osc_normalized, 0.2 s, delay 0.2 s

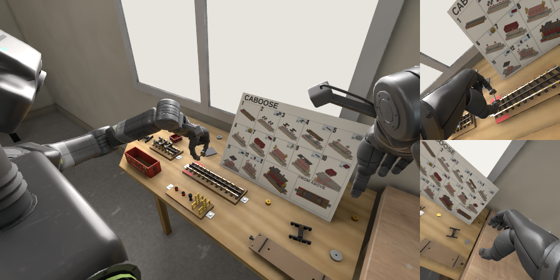R 442 -331 298, 0 0 -100, 100 0 0, 62, tips 15 9 124, 21 85 126, 4 86 125, -12 86 122, -28 88 109. L 502 132 101, 1 0 -100, -100 0 -1, 22, tips 15 -20 124, 15 -69 125, 6 -45 62, -10 -43 56, -22 -42 51. Base. Camera 53 -312 586, 62 54 -56, 64 -77 -3

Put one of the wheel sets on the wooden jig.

[0.001, -0.002, -0.001, 0.000, 0.000, 0.000, -0.28, 0.000, 0.000, 0.000, 0.000, 0.000, 0.000, 0.000, 0.000, 0.000, 0.000, 0.000, 0.000, 0.000, 0.000, 0.000, -0.015, -0.280, -0.038, 0.002, -0.008, 0.008, 0.86, 0.000, 0.000, 0.000, 0.000, 0.000, 0.000, 0.000, 0.000, 0.000, 0.000, 0.000, 0.000, 0.000, 0.000, 0.000, 0.000, 0.000, 0.000]
